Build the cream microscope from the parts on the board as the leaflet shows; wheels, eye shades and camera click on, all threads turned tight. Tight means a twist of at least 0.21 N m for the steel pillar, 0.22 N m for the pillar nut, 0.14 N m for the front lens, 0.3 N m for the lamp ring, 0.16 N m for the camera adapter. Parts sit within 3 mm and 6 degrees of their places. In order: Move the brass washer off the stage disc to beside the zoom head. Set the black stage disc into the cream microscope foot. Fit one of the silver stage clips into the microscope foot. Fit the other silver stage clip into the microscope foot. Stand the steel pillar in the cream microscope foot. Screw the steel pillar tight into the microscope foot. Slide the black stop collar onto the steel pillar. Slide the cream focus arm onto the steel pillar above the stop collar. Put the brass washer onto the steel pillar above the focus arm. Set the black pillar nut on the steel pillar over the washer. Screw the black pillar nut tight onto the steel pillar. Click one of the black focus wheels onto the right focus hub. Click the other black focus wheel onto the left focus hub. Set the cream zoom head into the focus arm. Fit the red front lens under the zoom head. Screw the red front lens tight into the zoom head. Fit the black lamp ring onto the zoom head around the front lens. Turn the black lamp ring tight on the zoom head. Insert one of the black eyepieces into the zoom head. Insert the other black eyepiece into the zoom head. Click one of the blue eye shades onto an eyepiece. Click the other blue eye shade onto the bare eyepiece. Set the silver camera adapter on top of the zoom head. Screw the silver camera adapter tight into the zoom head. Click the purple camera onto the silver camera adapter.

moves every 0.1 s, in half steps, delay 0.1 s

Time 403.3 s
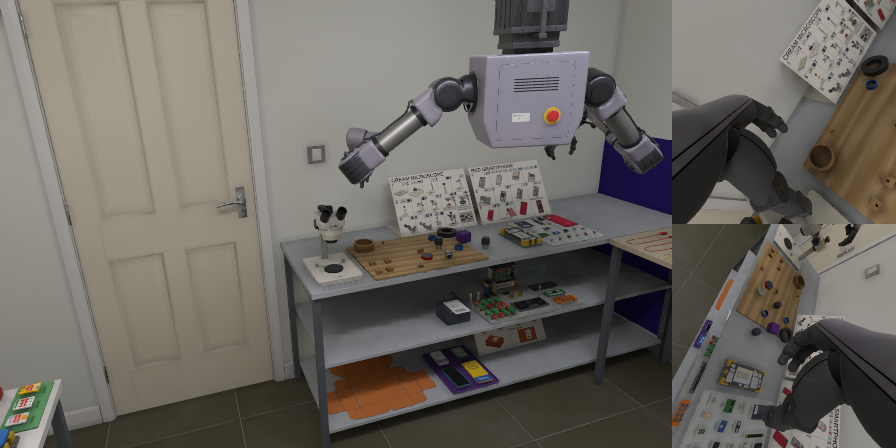C519 R720609741524591535403522508053t515513624i524581625m505581625r489540566l473538559e749596656 L523632739497600499480499402078t515498624i525407626m505402625r489460566l473463560e514593635

L582588496500526500500t500495500i500504500m500506500
L583590494500526500500t500498500i500503500m500505500
L584588497500528498500t500496500i500501500m500501500
L583590494498528498500t500493500i500502500m500502500r500500499l500500498
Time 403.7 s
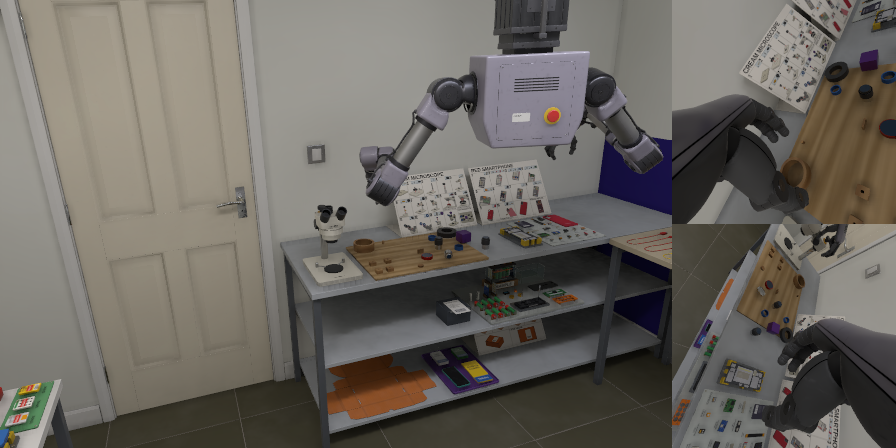C519 R721609741524591535403522508053t515513624i524581625m505581625r489540566l473538559e749596656 L542651738498600500460499408068t515494624i524412625m505410625r489460566l473463560e537611636

L580586496500526500500t500500501m500503500r500500499l500500499
L582588496500526500500t500502500r500500501
L582588496500526500500r500500501l500500501
L583588494500526498500
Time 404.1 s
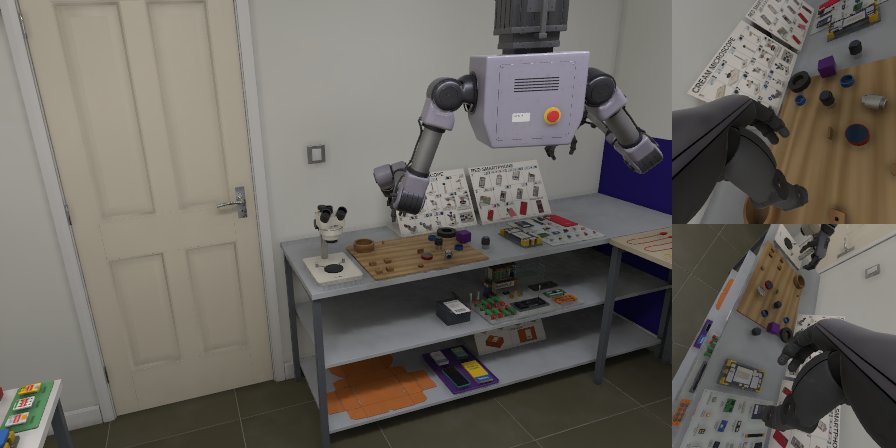C519 R721609741524591535403522508053t515513624i524581625m505581625r489540566l473538559e749596656 L560671737498600500442499418065t515493624i524413625m505413625r489460566l473463559e558620639

L580586496500526498500
L580586496500526498500
L580584496500526500500
L575578495500524500500
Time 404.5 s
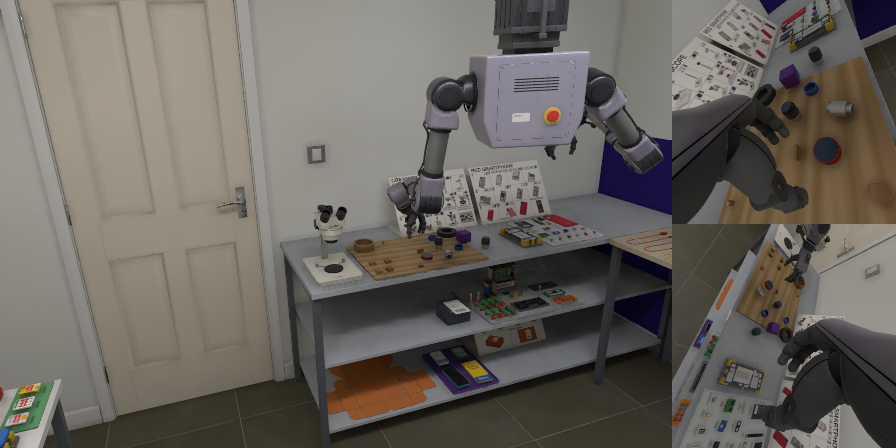C519 R721609741524591535403522508053t515513624i524581625m505581625r489540566l473538559e749596656 L578690736500600500427500432066t515494624i524413625m505413625r489460566l473463560e573621645

L554554497500518498500
L531534498500510500500
L512516500500504500500
hold
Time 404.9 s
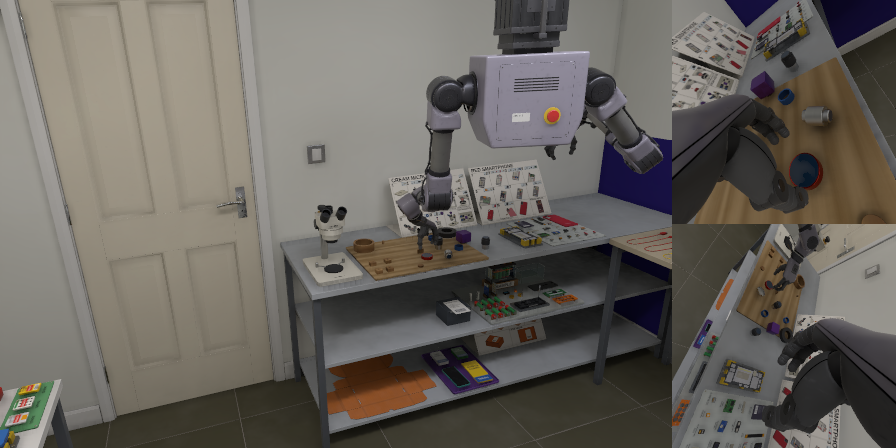C519 R721609741524591535403522508053t515513624i524581625m505581625r489540566l473538559e749596656 L586699736500600500421500439066t515494624i524413625m505413625r489460566l473463560e578621650

L498498500
hold
L500504500
L500518500
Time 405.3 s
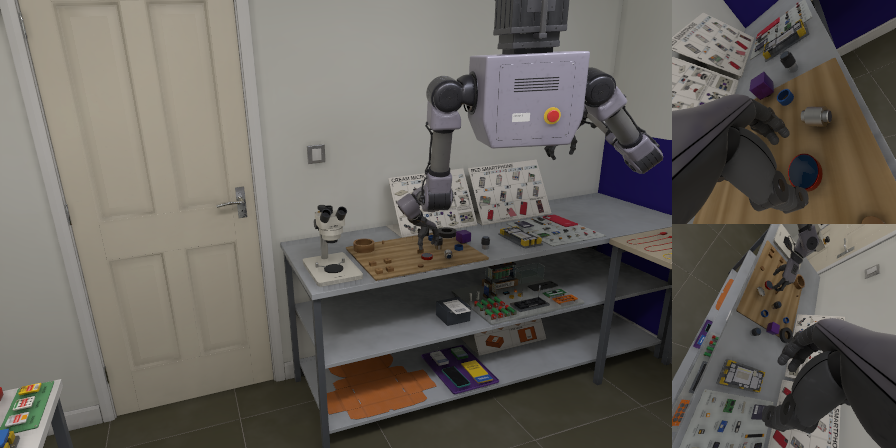C519 R721609741524591535403522508053t515513624i524581625m505581625r489540566l473538559e749596656 L586699736500600500421500439066t515494624i524413625m505413625r489460566l473463560e578621650

L500530500
L500536502
L500538502
L500532500
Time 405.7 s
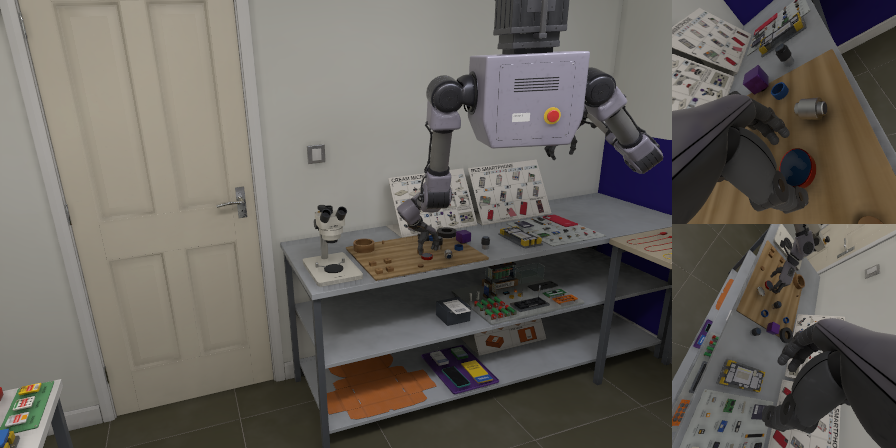C519 R721609741524591535403522508053t515513624i524581625m505581625r489540566l473538559e749596656 L586707736500600500421500438066t515494624i524413625m505413625r489460566l473463560e578620654

L500526500
hold
L500502500
hold
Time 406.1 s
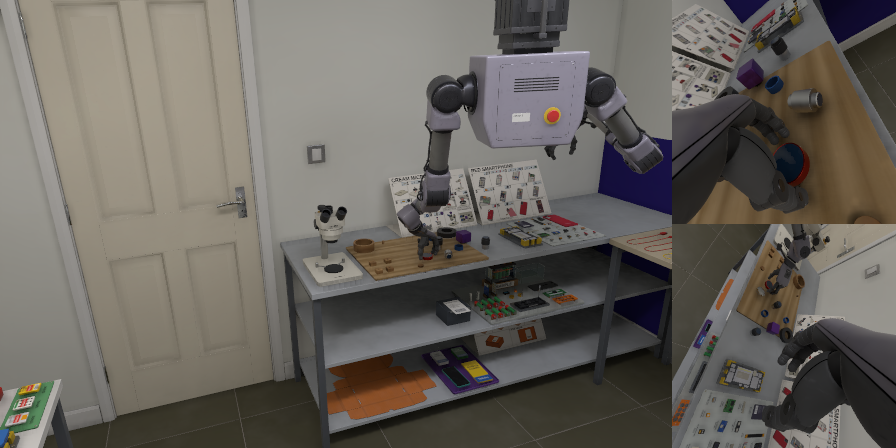C519 R721609741524591535403522508053t515513624i524581625m505581625r489540566l473538559e749596656 L586710736500600500421500439066t515494624i524413625m505413625r489460566l473463560e577619657

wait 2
L500500500
L502502500
L502502498
hold
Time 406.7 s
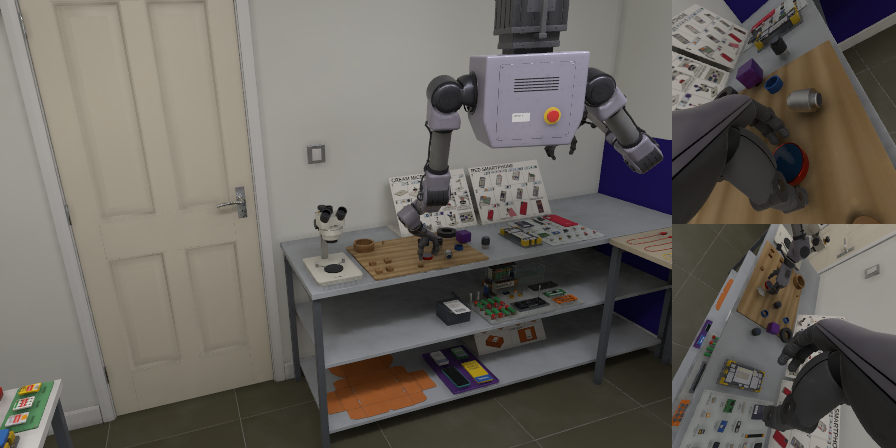C519 R721609741524591535403522508053t515513624i524581625m505581625r489540566l473538559e749596656 L586710736500600500421500438066t515494624i524413625m505413625r489460566l473463560e578619657

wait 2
Lt500497500i500502500m500502500
Lt500494500i500505500m500505500
Lm500505500
Lt500495500i500505500m500505500
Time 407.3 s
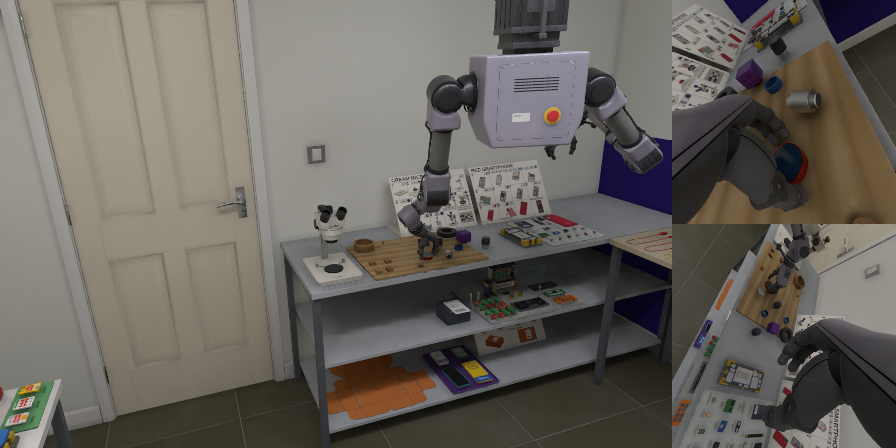C519 R721609741524591535403522508053t515513624i524581625m505581625r489540566l473538559e749596656 L586710736500600500421500438057t515489624i524417625m505417625r489460566l473463560e578619656

Lt500496500i500505500m500505500
Lt500496500i500505500m500505500
Lt500496500i500505500m500505500
Lt500496500i500505500m500505500
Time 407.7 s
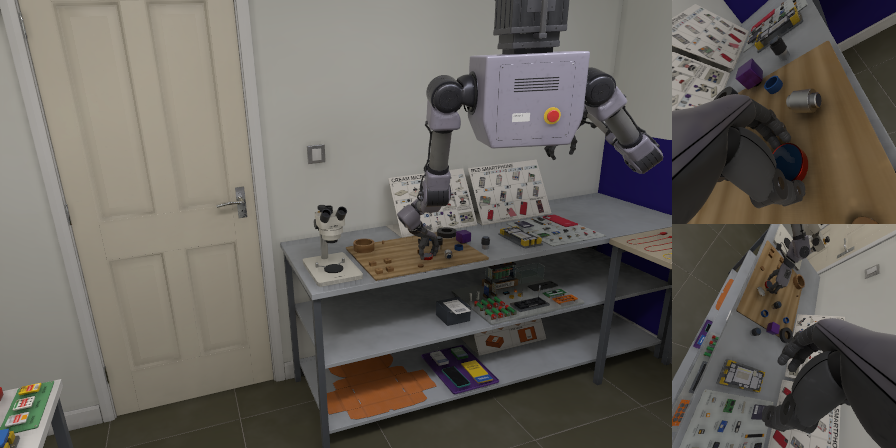C519 R721609741524591535403522508053t515513624i524581625m505581625r489540566l473538559e749596656 L586710736500600500421500438047t515485624i523422625m505422625r489460566l473463560e578619656

Lt500496500i500505500m500505500
Lt500501500i500505500m500500499
Lt500498500i500501500m500501500
Lt501492499i500502499m500503499r500500498l500500499
Lt501485498i500504499m500507499r500500497l500500497
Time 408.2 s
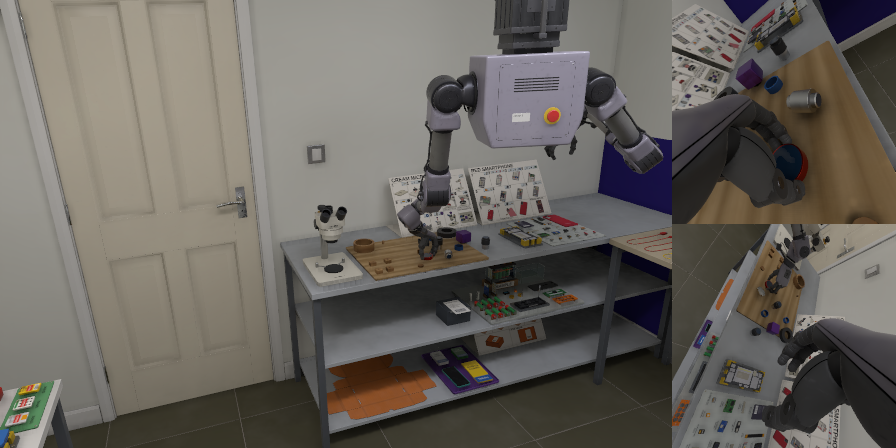C519 R721609741524591535403522508053t515513624i524581625m505581625r489540566l473538559e749596656 L586710736500600500421500438044t515484624i523426625m505424625r489460565l473463559e578619656

Lt501484498i500506499m500507498
Li499507499m500508498r500500497
Li499508499m500509498r500500497l500500498
Ll500500498
Lt501485498r500500497l500500498
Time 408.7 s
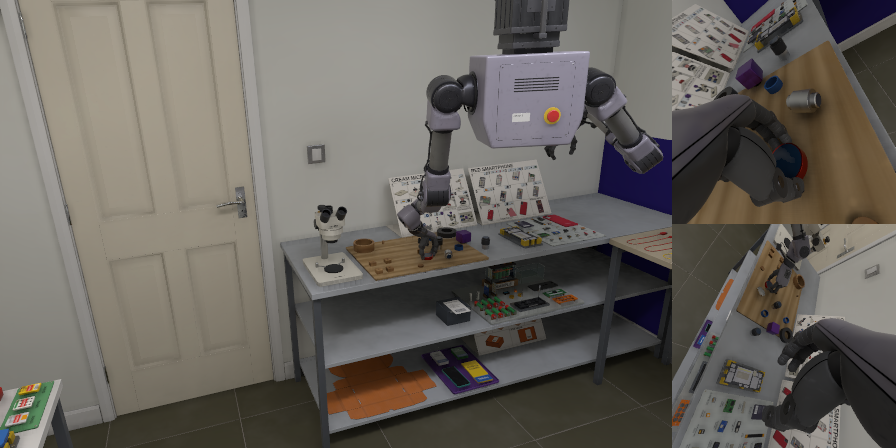C519 R721609741524591535403522508053t515513624i524581625m505581625r489540566l473538559e749596656 L586710736500600500421500438042t515483624i523426625m505424625r489460562l473463556e578619656

Ll500500498
Rm500500501
Rt500496501i501505502m500492498 Lr500499497l500499498
Rt500488501i501513502m500479487
Rt500480500i502520500m500467468
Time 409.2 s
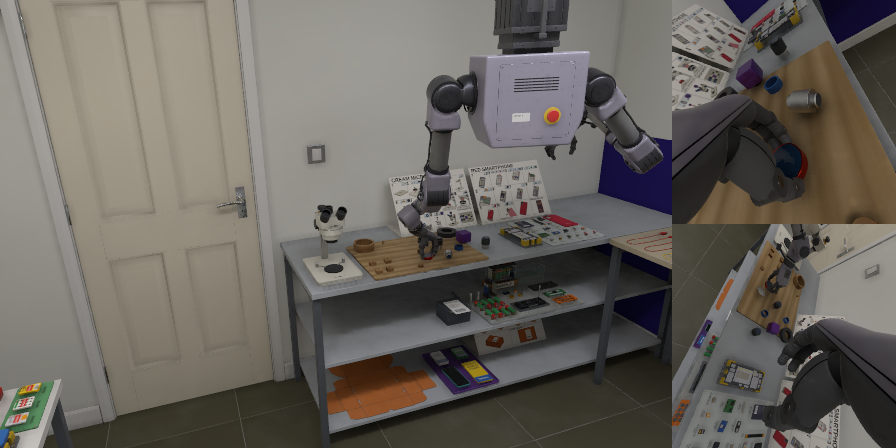C519 R721609741524591535403522508055t515510625i524584626m505577624r489540566l473538559e749596656 L586710736500600500421500438042t515483625i523427625m505425625r488459558l473462553e578619656

Rt500480498i502518498m500471456 Lr500499499l500499499
Rm500484464
hold
Rm500499493 Lr500499499l500499499
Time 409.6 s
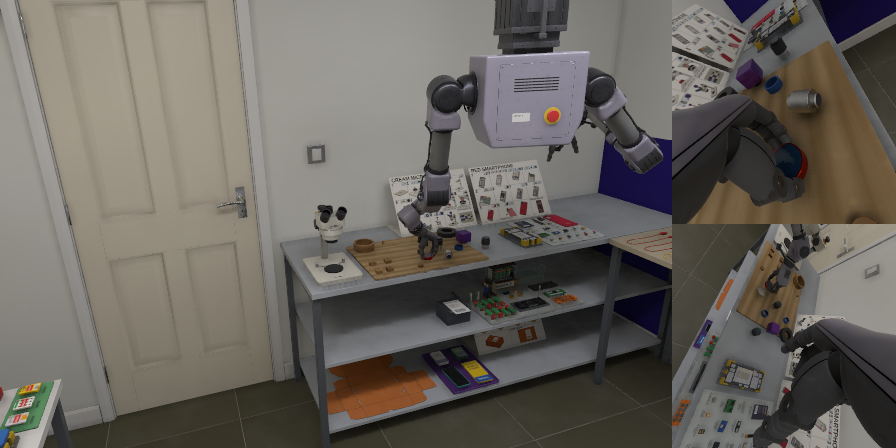C519 R721609741524591535403522508070t515489623i526604625m505544578r489540566l473538559e749596656 L586710736500600500421500438042t515483625i523427625m505425625r488458556l473461552e578619656

Rm500500498
hold
R498502502t500506501i499496501 L500496500
R489510506495508505500t500510501i499492501 L500482500
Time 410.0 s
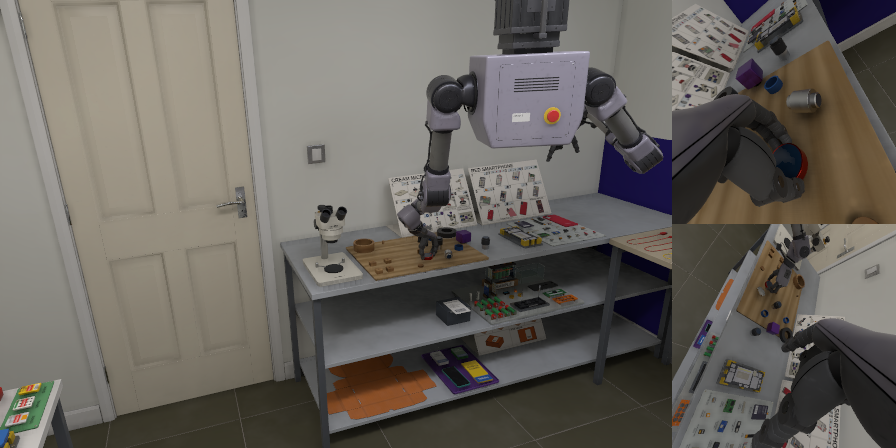C519 R720609741524591535403522508069t515489623i526604625m505544574r489540566l473538559e749596656 L586710736500600500421500438042t515483625i523427625m505425625r488457556l472460551e578619656

R473522513487516512500t500512501i499490501 L504464503502502498500
R451540523479526522500t500512500i499490500 L522448513504506491500
R432554531472536529500t500506500i499490500 L546436526507510483500
R425560536467542532500t500505500i500496500 L571434541511516474500
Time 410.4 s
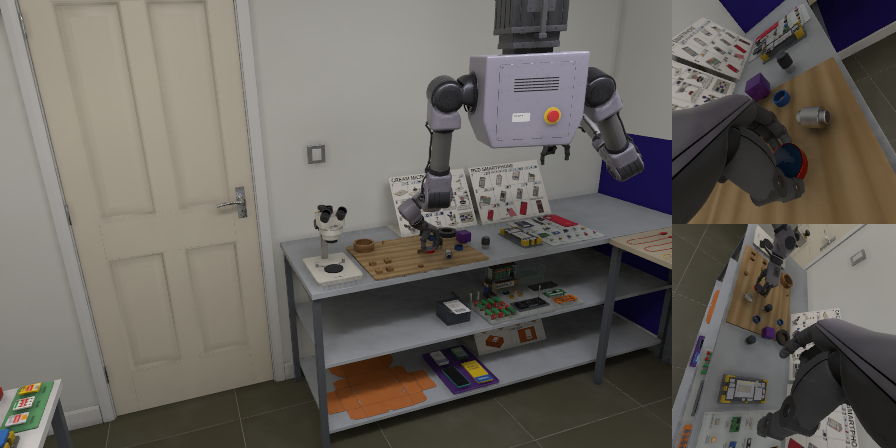C519 R710618745514598517403510524048t515504624i524590626m505544574r489540566l473538559e732606664 L592700739506600503419507442042t515483625i523427625m505425625r488457556l472460551e579620653

R421564537465544532500i500496500 L590438549515520466500
R425564536467542530500t500507500 L596442552516522462500
R423566536467542532500t500501500i500500499 L598442552516522460500
R425566536467544534500t500502500i500499500 L599442555516522460500
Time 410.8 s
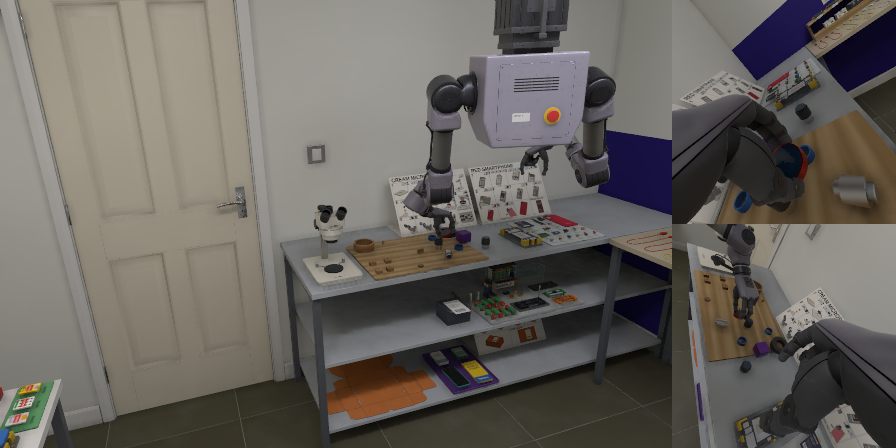C519 R692632751490599488416498553042t515508624i524587626m505544574r489540566l473538559e712612671 L613686750533593512416535458042t515483625i523427625m505425625r488457556l472460551e582617664

R428564534469544533500t500498500 L592448551515520464500
R426570532469544533500 L573456541512516472500
R424570532469544533500 L548470526508510481500
R426570532467546534500 L524486511504506489500
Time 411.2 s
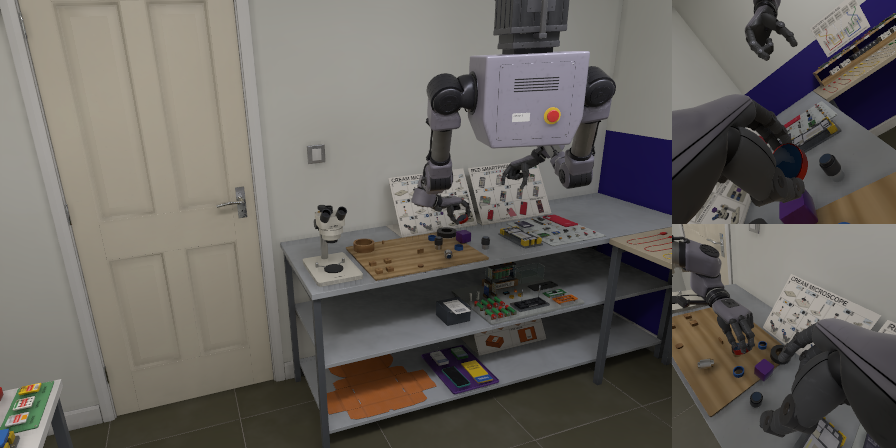C519 R674646758461588472438497578043t515507624i524586626m505544574r489540566l473538559e701613674 L629676759553584515421555472042t515483625i523427625m505425625r488457556l472460551e584609679

R426570532467546534500
R426572532467546532500
R429570529469542531500 L500500500
R429566520476536526500
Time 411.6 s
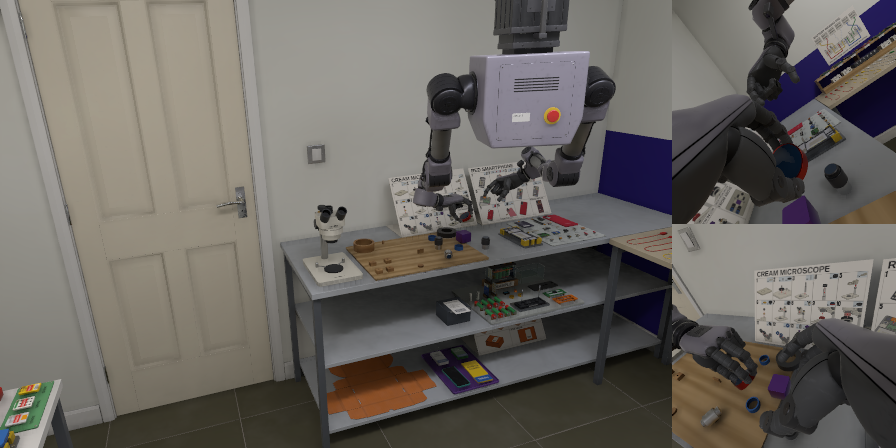C519 R657661764432566469465508593043t515507624i524586626m505544574r489540566l473538559e692611678 L630676760555582515422557473042t515483625i523427625m505425625r488457556l472460551e584608680

R431562510482530519500
R445548499490518510500
R467530493
R487514495
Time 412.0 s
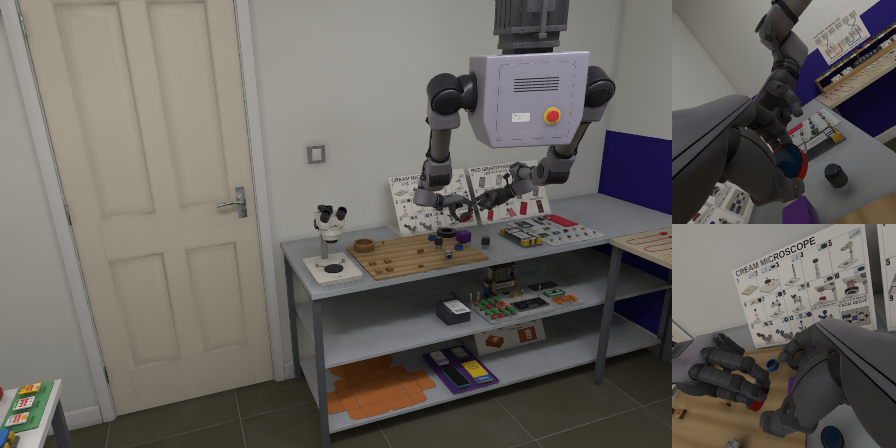C519 R644671764422556473477514596043t515507624i524586626m505544574r489540566l473538559e685611679 L631676760555582515422557473042t515483625i523427625m505425625r488457556l472460551e584608681

hold
hold
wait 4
R502500502
Lt500484497i500506499m500508498
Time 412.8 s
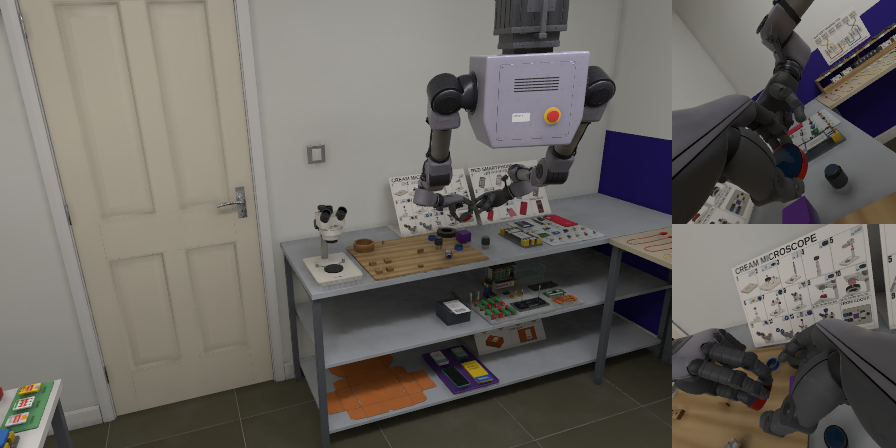C519 R643671764422557474477514596043t515507624i524586626m505544574r489540566l473538559e685611679 L631676760555582515422557473042t515483625i523427625m505425625r488457556l472460551e584608681

hold
hold
R489508496
R477516493500502500500
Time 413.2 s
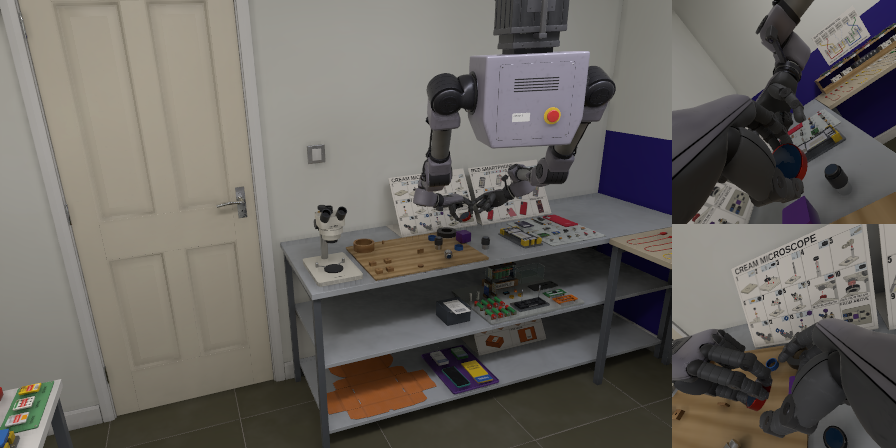C519 R643671764422557474478514596043t515507624i524586626m505544574r489540566l473538559e685611679 L631676760555582515422557473042t514483624i523427625m505425625r488457556l472460551e584608681

R467522489
R466524489
R467522491502500502500
R471518494
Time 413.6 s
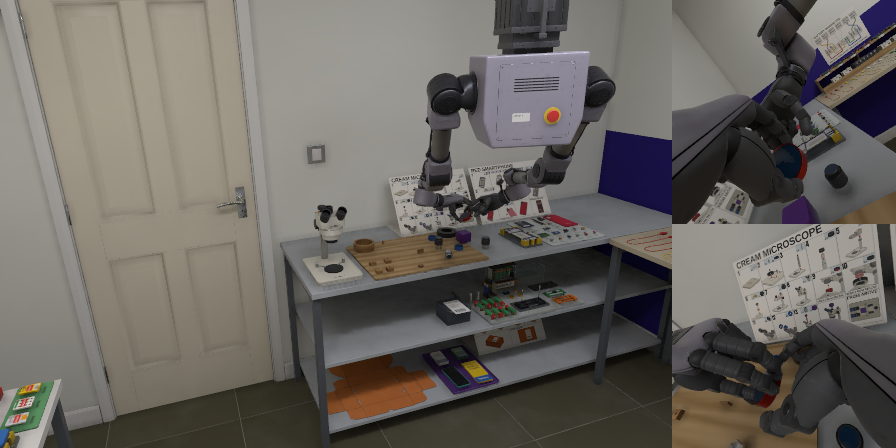C519 R637676762422556474478514597043t515507624i524586626m505544574r489540566l473538559e681610679 L631676760555582515422557473042t514483624i523427625m505425625r488457556l472460551e584608681

R484510497
hold
R502500500
Lt502485497
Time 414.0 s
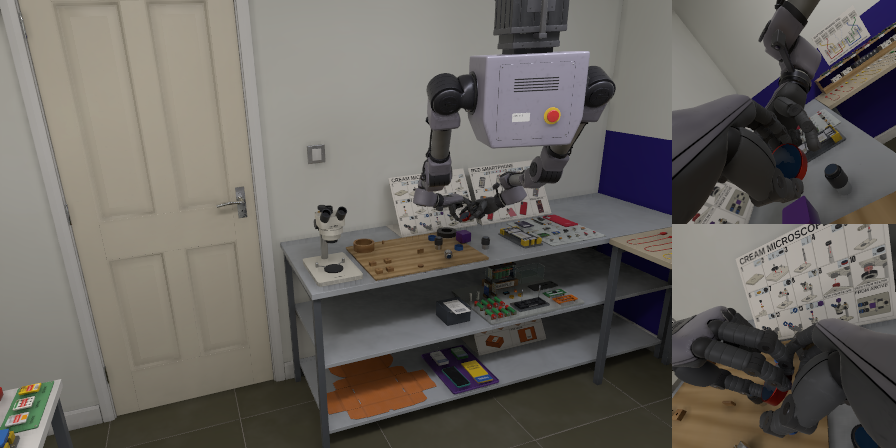C519 R634678762421556475478513597043t515507624i524586626m505544574r489540566l473538559e680610680 L631676760555582515422557473042t514483624i523427625m505425625r488457556l472460551e584608681

Rt500501500i500499500
R500500500t500504500i500496500
hold
Rt500504500i500496500
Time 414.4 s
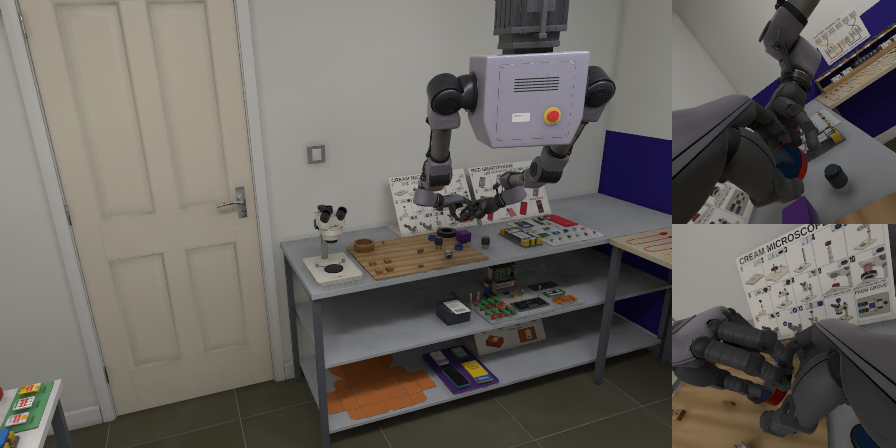C519 R634678761421556475478513597040t515509624i524584626m505544574r489540566l473538559e680610679 L631676760555582515422557473042t515483624i523427625m505425625r488457556l472460551e584608681

Rt500503500i500496500
Rt500503500i500495500
Rt500503500i500495500
Rt500503500i500495500
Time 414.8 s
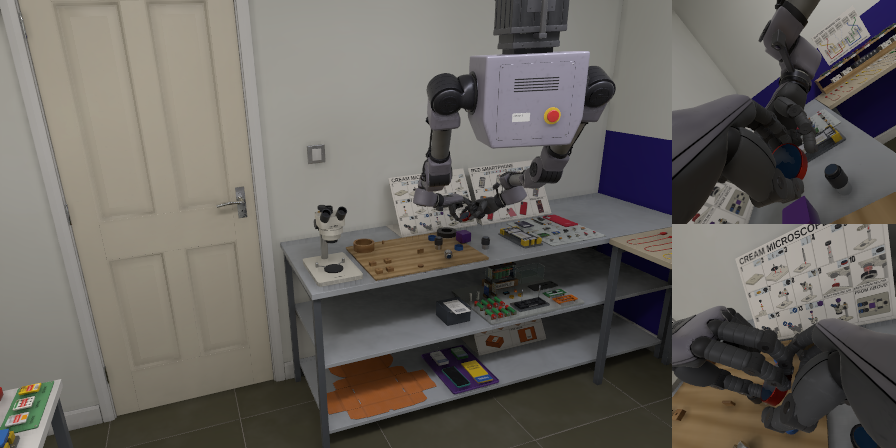C519 R634678761421556475478513597034t515512624i523579626m505544574r489540566l473538559e680610679 L631676760555582515422557473042t515483624i523427625m505425625r488457556l472460551e584608681

Rt500503500i500498500
Rt500503500i500500499
Rt500504500
Rt500504500
Rt500502500i500497500
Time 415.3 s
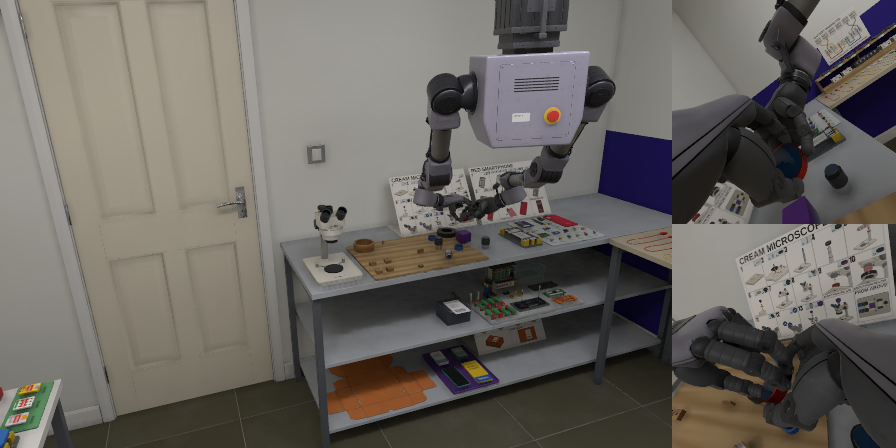C519 R634678761421556475478513597030t515517624i523578625m505544574r489540566l473538559e680610679 L631676760555582515422557473042t515483624i523427625m505425625r488457556l472460551e584608681

Rt500507499i499490499m500500498r500500498l500500499
Rt501514498i499484498m500500497r500500497l500500497
Rt501517497i498483497m500500497
Rt502518497i499483497m500500497r500500497
Ri499483497m500500497r500500497l500500498
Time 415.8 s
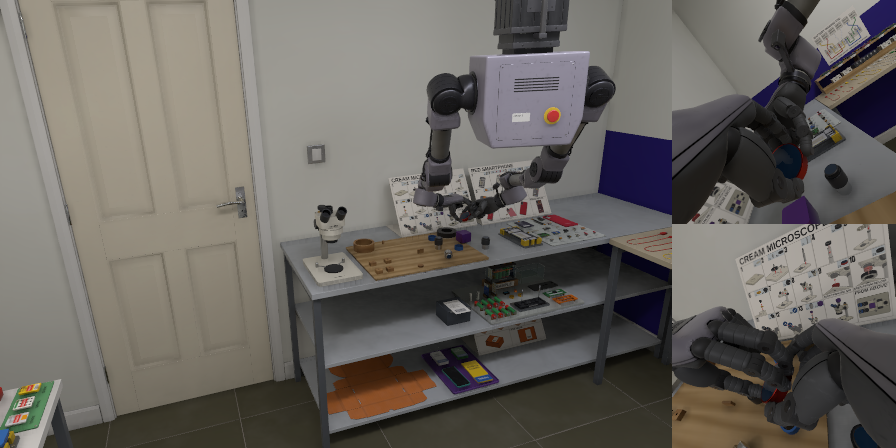C519 R634678761421556475478513597027t514518624i523576625m505544571r489540563l473538556e680610680 L631676760555582515422557473042t515483624i523427625m505425625r488457556l472460551e584608681

Rm500500497l500500498
Rm500500497r500500497l500500498
Rm500500497l500501498
Lt501488498i500504499m500506498
Rm500500497r500501498l500501498 Lt500496500i500502500m500502500
Lt500501500i500499500m500499500
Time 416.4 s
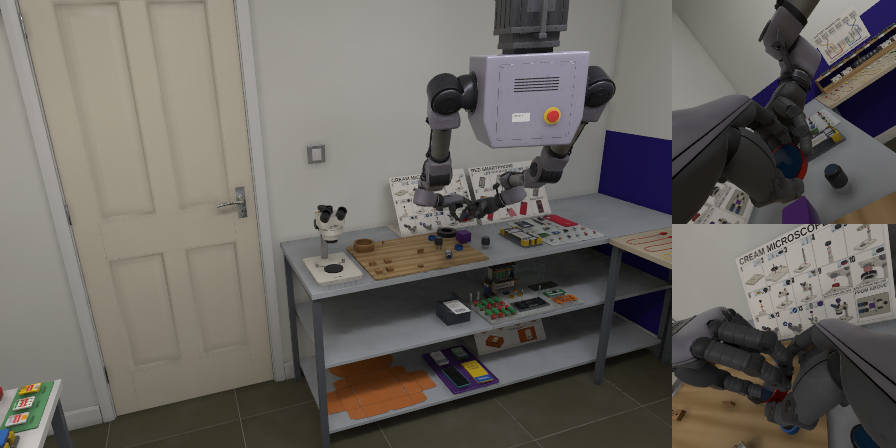C519 R634678761421556475478513597027t514518624i523576626m505544566r489540558l473539553e680610679 L631676760555582515422557473043t515484624i523426625m505425625r488457556l472460551e584608681

hold
Rm500501498r500501499l500501499 Li500499500m500499500
Lt500501500i500499500m500499500
Lt500502500i500497500m500497500
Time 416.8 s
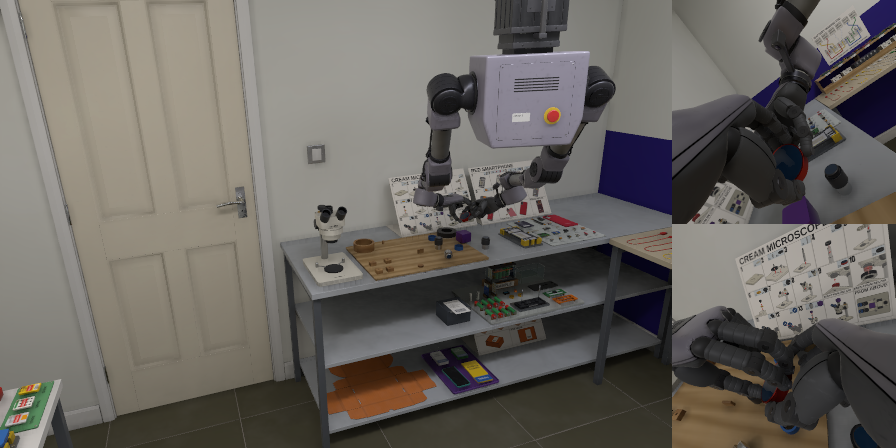C519 R634678761421556475478513597027t514518624i523576626m505545563r488542557l472540551e680610679 L631676760555582515422557473046t515486624i523425625m505423625r488457556l472460551e584608681

Rt503517497r500501499l500501499 Lt500506500i501492500m500494500r500501503l500501502
Lt500509500i501490500m500491500r500501505l500501504
Lt500506500i501492500r500501506l501502505
Lt500502500r500501506l500501505
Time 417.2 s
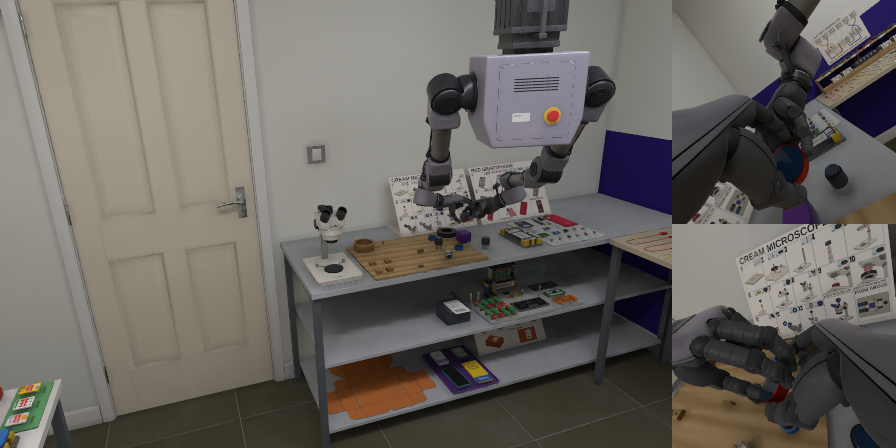C519 R634678761421556475478513597028t514518624i523576626m505545563r488543556l472540551e680610679 L631676760555582515422557473063t515493624i524415626m505415626r488458560l473462555e584608681

Lr500501505l500501504
Lr500501504l500500503
hold
Rt504518497
hold
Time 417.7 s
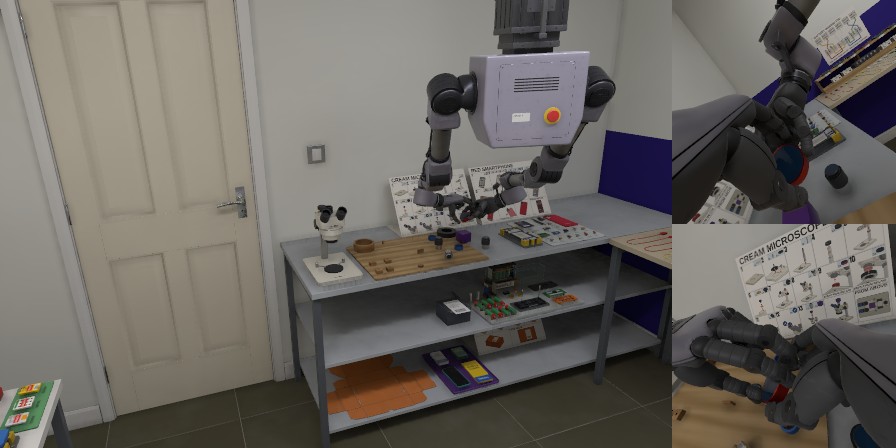C519 R634678761421556475478513597028t514518624i523576626m505545563r488543556l472540551e680610679 L631676760555582515422557473064t515493624i524414625m505414625r489460566l473462559e584608681

L498498500
L494492499
L491484496
L483474494
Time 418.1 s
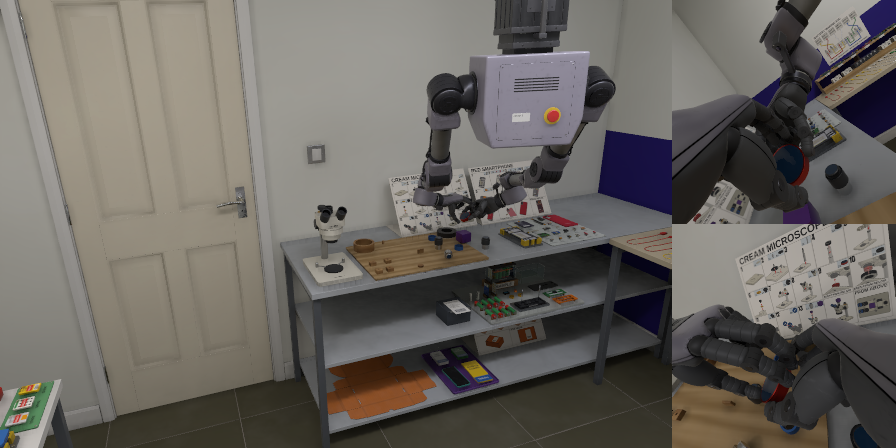C519 R634678761421556475478513597028t515518624i523576626m505545563r488543556l472540551e680610679 L630675760555582515422557473064t515493624i524414625m505414625r489460566l473462559e584610678

L479468494
L481472494
L486480497
R500500500 L492490498
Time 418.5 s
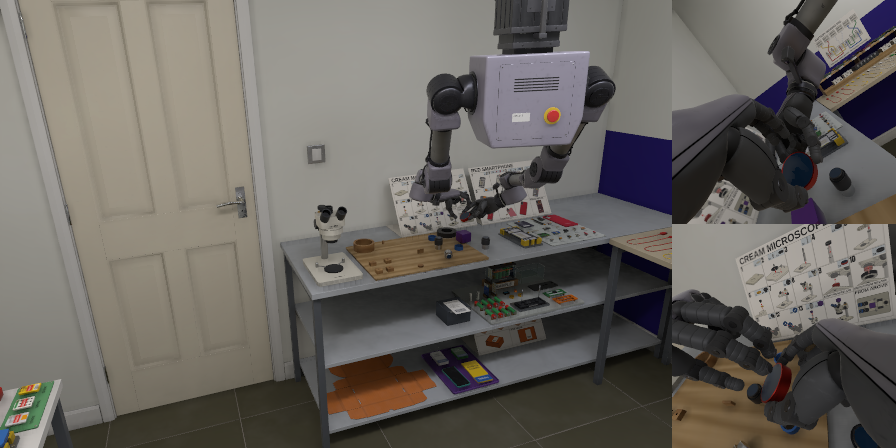C519 R634678761421556475478513597028t515518624i523576626m505545563r488543556l472540551e680610680 L626668758555582515422557473064t515493624i524414625m505414625r489460566l473462559e582613673

L498498500
hold
hold
hold
B501503500
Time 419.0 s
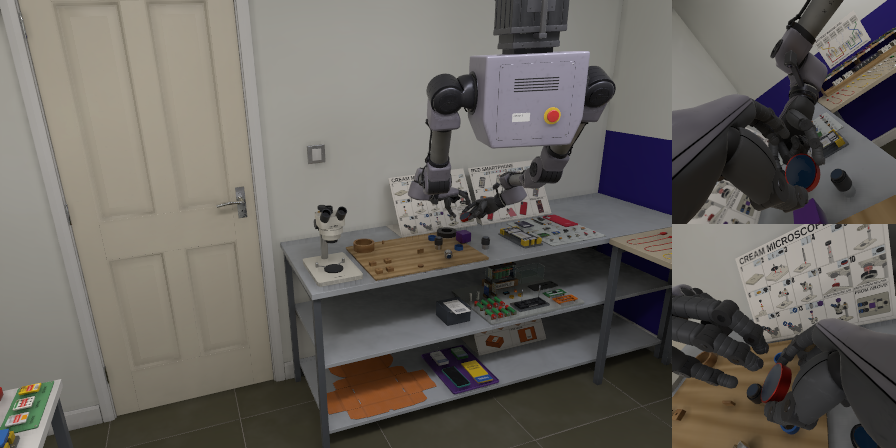C519 R634678761421556475478513597028t515518624i523576626m505545563r488543556l472540551e680610679 L625668758555582515422557473064t515493624i524414625m505414625r489460566l473462559e582613673

B503509500
B506517500
B508524501
B509530501
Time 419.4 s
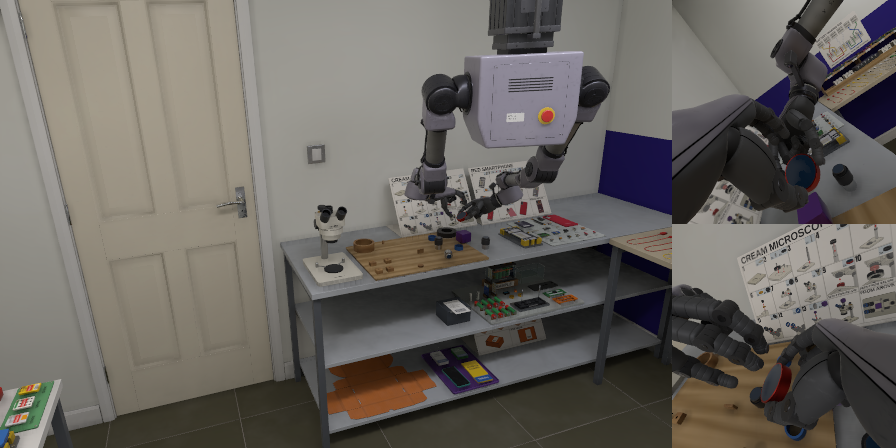C519 R627678764421556475478513597028t515518624i523576626m505545563r488543556l472540551e673610682 L619668760555582515422557473064t515493624i524414625m505414625r489460566l473462559e575613675

B511535501
B513542500
B515547500
B516551501
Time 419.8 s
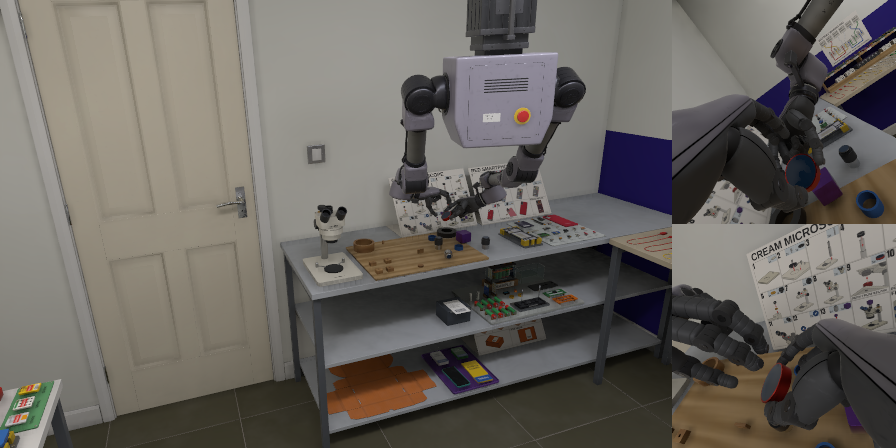C519 R609678769421556474478513597028t515518624i523576626m505545563r488543556l472540551e655610687 L600668765555582515422557473064t515493624i524414625m505414625r489460566l473462559e557613680

B517555501
B518559501
B520563501
B521565501
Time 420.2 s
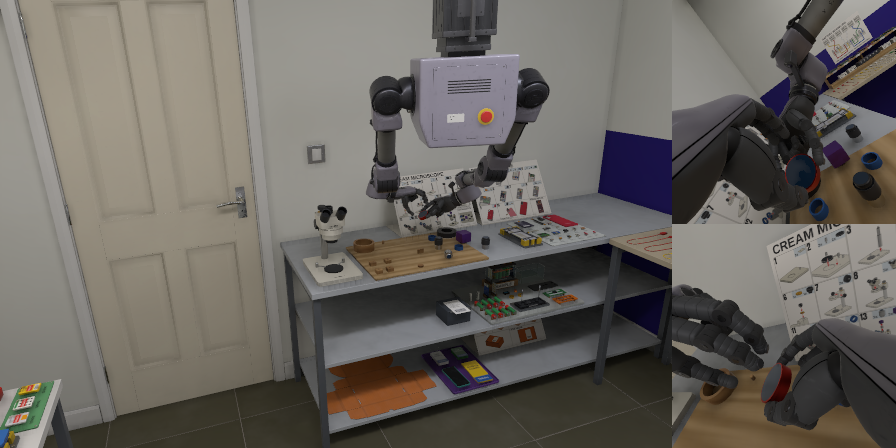C519 R582678776421556474478513597028t515518624i523576626m505545563r488543556l472540551e629610694 L574668773555582515422557472064t515493624i524414625m505414625r489460566l473462559e531613687

B521567501
B522569501
B521568501
B522569500
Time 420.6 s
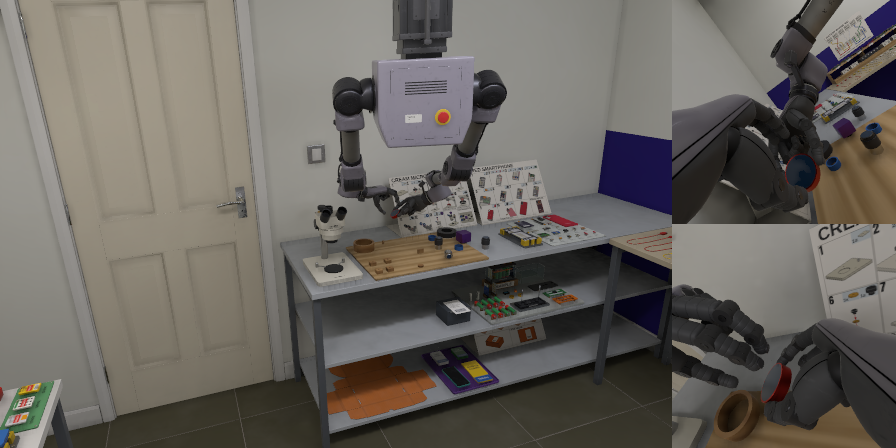C519 R552678785421556474477513597028t515518624i523576626m505545563r488543556l472540551e599610703 L544668781555582515423557472064t515493624i524414625m505414625r489460566l473462559e501613695

B521567501
B521566501
B520563501
B519561501
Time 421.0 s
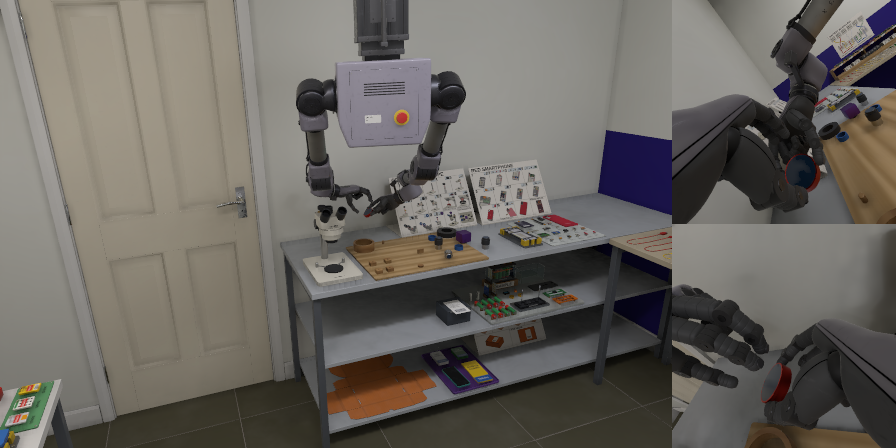C519 R522678793421556474477513596028t515518624i523576626m505545563r488543556l472540551e570610712 L514668790555582515423557472064t515493624i524414625m505414625r489460566l473462559e471613704

B517555501
B516551500
B515547500
B514543501
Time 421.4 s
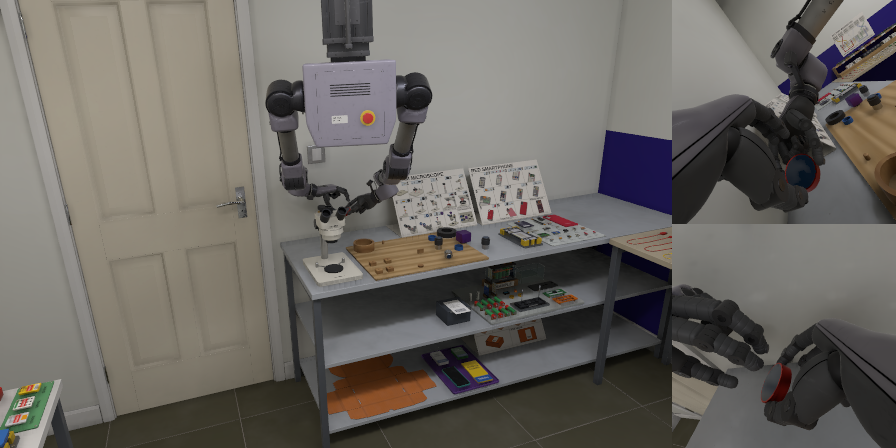C519 R499678800421556474477513596028t515518624i523576626m505545563r488543556l472540551e546610718 L490668796555582516423557472064t515493624i524414625m505414625r489460566l473462559e448613710

B512537501
B510530500
B508524500
Rt504518497i498482496 B505518500
